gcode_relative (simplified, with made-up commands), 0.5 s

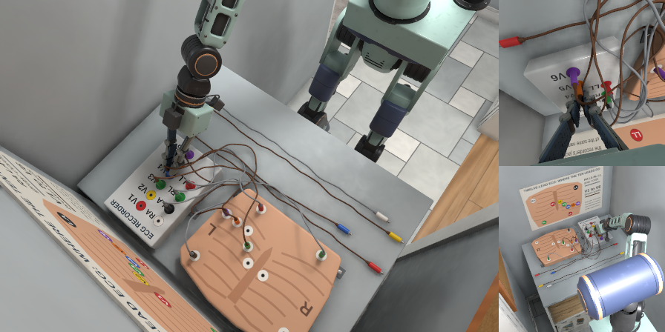R 684 -208 77, 60 -2 -80, 2 100 0, 10. Base. Camera 800 171 828, -28 -28 -92, -61 79 -5

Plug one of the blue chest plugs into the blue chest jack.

G91 G1 X1.7 Y0.1 Z4.9 A0.0 B0.0 C0.0 S0.0
